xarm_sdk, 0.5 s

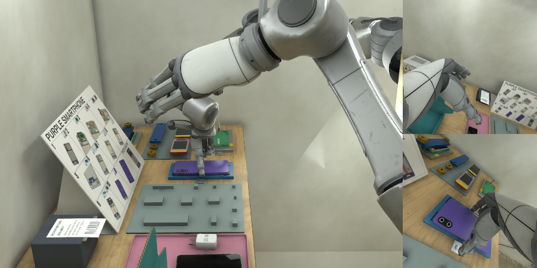R 595 -355 30, 0 5 -100, -6 -100 -5, 68, tips 9 -7 134, 16 108 135, 7 47 80, -11 43 71. L 612 264 442, 33 -71 -62, -89 -45 5, 104, tips 9 10 133, 25 -112 135, 7 -113 135, -11 -113 131. Base. Camera 580 985 653, 1 -93 -36, -100 1 -4
right.set_servo_cartesian([594.7, -355.3, 29.9, -177.0, 0.1, -3.4])
right.set_gripper_position(558)
right.move_thumb(9.2, -6.7, 133.6)
right.move_index(16.5, 108.1, 135.4)
right.move_middle(6.6, 46.9, 80.1)
right.move_ring(-10.9, 43.4, 71.0)
left.set_servo_cartesian([611.9, 264.3, 441.5, 175.4, -51.3, -59.6])
left.set_gripper_position(850)
left.move_thumb(8.8, 9.9, 133.1)
left.move_index(24.9, -112.5, 134.8)
left.move_middle(6.5, -112.5, 135.3)
left.move_ring(-11.4, -113.3, 131.3)
base.move(0.0, 0.0, 0.0)

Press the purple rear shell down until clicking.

right.set_servo_cartesian([593.9, -361.8, 30.1, -177.0, 0.1, -3.4])
right.set_gripper_position(597)
right.move_thumb(8.4, -9.7, 133.6)
right.move_index(16.5, 112.5, 134.6)
right.move_middle(6.6, 46.9, 80.3)
right.move_ring(-10.9, 43.4, 70.4)
left.set_servo_cartesian([612.0, 264.3, 441.5, 175.4, -51.4, -59.6])
